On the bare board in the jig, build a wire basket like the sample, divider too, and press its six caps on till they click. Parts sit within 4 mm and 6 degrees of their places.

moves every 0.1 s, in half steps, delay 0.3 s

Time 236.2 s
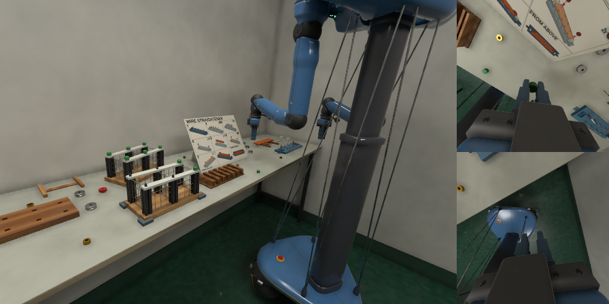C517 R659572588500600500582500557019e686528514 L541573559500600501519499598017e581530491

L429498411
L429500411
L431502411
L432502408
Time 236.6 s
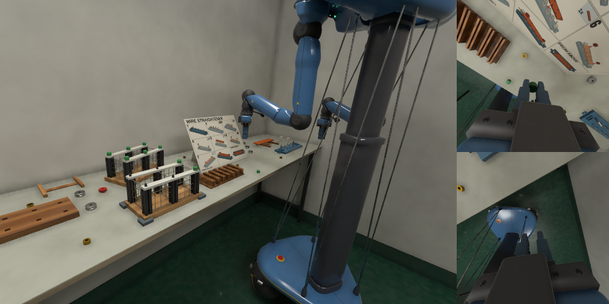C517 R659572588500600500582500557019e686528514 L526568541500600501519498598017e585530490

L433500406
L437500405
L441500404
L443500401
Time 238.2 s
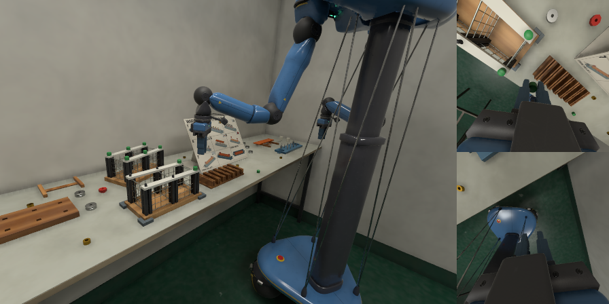C517 R659572588500600500582500557019e686528514 L474568457500600501519499598017e548524484

L452500413
L460500426
L470504442
L478506458
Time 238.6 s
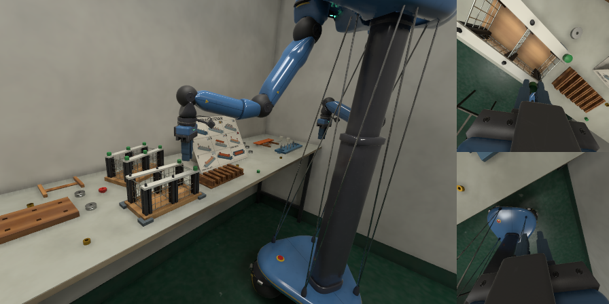C517 R659572588500600500582500557019e686528514 L463569436500600501519499598017e533515472

L487506476
L494506491
L497506497
hold
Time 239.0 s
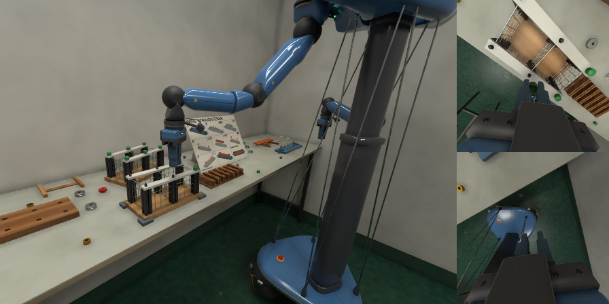C517 R659572588500600500582500557019e686528514 L456570422500600501519499598017e524505463

L500502500
hold
hold
hold
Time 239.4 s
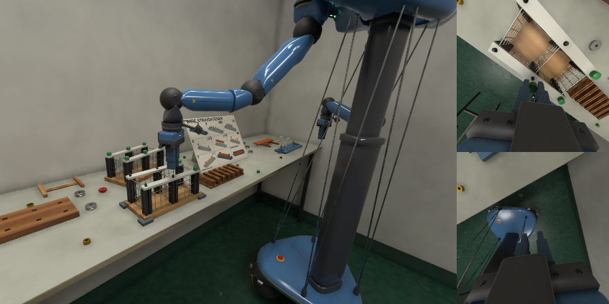C517 R659572588500600500582500557019e686528514 L455571421500600501519500598017e523503462

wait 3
L500504500
L500510500
L500518500
L502524499498500499500
L502526499
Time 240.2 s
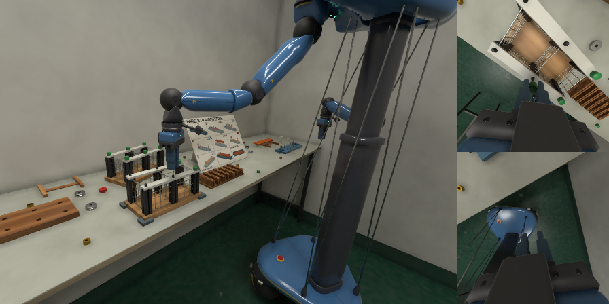C517 R659572588500600500582500557019e686528514 L455571421500600501519500598017e523503462

L501522502
L500518500
L500516500
L500512500
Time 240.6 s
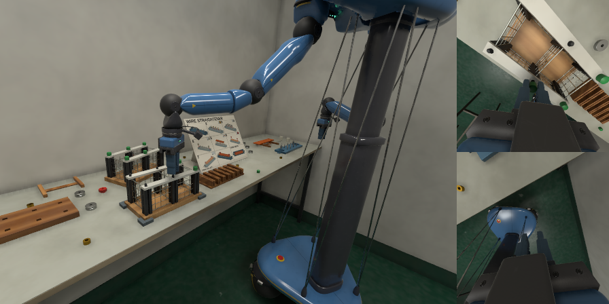C517 R659572588500600500582500557019e686528514 L455576421500600500519500598017e522502462

L500508500
hold
hold
hold
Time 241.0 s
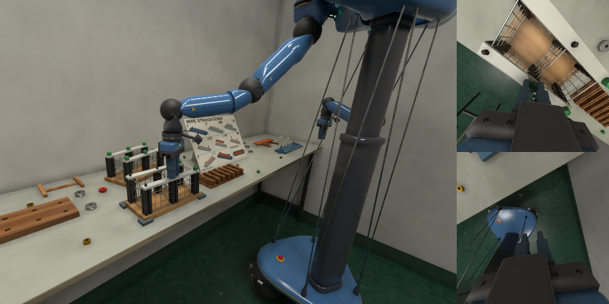C517 R660572588500600500582500557019e686528514 L455579421500600499519500598017e521501461

L500504500
L502498499
L502494499
L500492500
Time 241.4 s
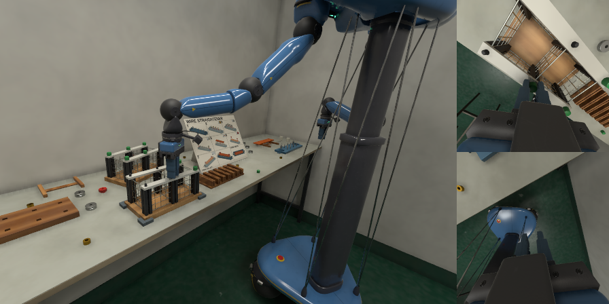C517 R660572588500600500582500557019e686528514 L455579421500600500519500598017e521501461

L500490500
hold
hold
hold
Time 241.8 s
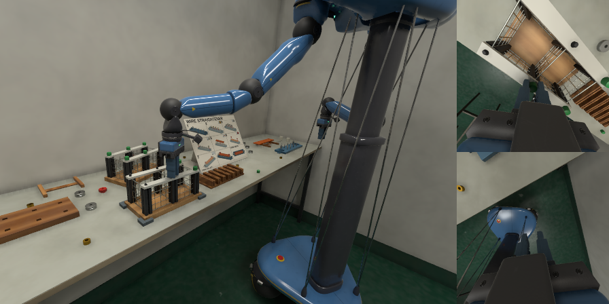C517 R659572588500600500582500557019e686528514 L455579421500600500519500598017e522502462

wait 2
L500502500
L500504500
L502504499
L502506499500500500515
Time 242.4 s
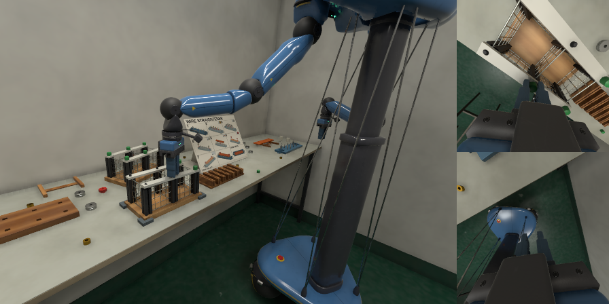C517 R659572588500600500582500557019e686528514 L455578421500600499519500598017e522502462

hold
hold
hold
hold
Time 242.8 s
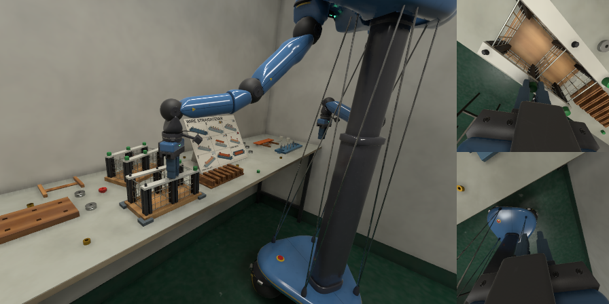C517 R659572588500600500582500557019e686528514 L455579421500600500519500598017e521501461

hold
hold
hold
L500490500
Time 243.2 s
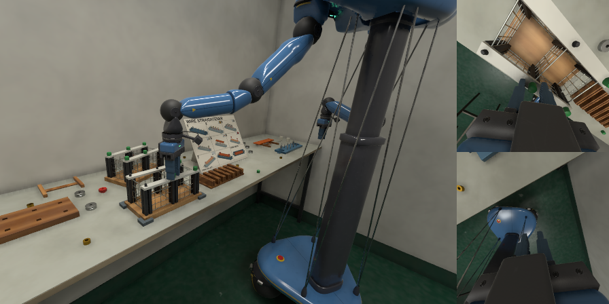C517 R659572588500600500582500557019e686528514 L455580421500600500519500598032e521501461

L500480500
L500470500
L500466500
L501470502
L501478502
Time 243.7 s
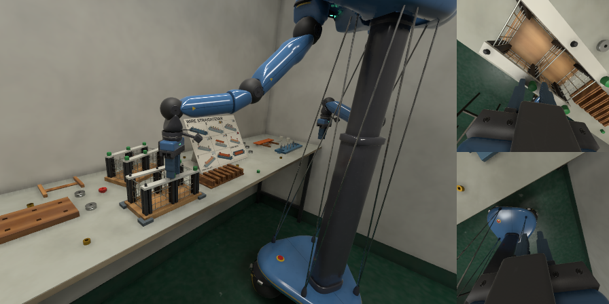C517 R659572588500600500582500557019e686528514 L455578421500600499519500598032e522502462

L500484500
L499488498
L500492500
L500494500
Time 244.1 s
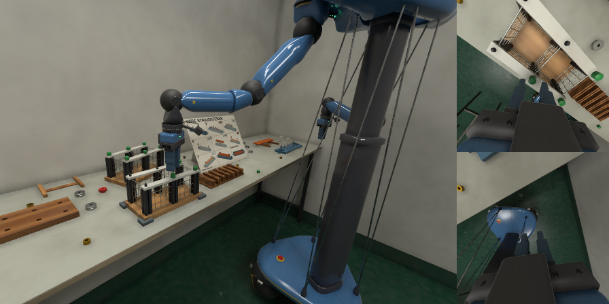C517 R659572588500600500582500557019e686528514 L455571421500600499519500598032e523503463

hold
hold
hold
B502498500
